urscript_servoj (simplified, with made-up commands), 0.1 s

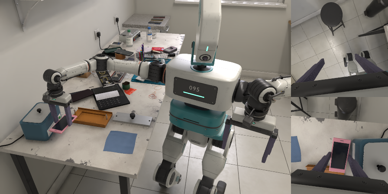R joints 106 76 -98 73 -89 98 -15, 437 -577 88, 1 0 -100, 19 -98 1, 71. L joints -21 128 45 116 129 -89 48, 350 267 210, 0 0 -100, 0 -100 0, 128. Torso joints 205. Base. Camera 1065 264 854, -73 -41 -54, -49 87 -1
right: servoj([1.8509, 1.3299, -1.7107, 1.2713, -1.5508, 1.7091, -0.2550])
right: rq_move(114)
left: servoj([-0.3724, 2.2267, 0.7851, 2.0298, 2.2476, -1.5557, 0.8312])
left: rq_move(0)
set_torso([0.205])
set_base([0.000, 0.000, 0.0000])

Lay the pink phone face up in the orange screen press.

right: servoj([1.8630, 1.3827, -1.6958, 1.3453, -1.5551, 1.7425, -0.0692])
right: rq_move(143)
left: servoj([-0.3718, 2.2256, 0.7849, 2.0306, 2.2472, -1.5558, 0.8312])
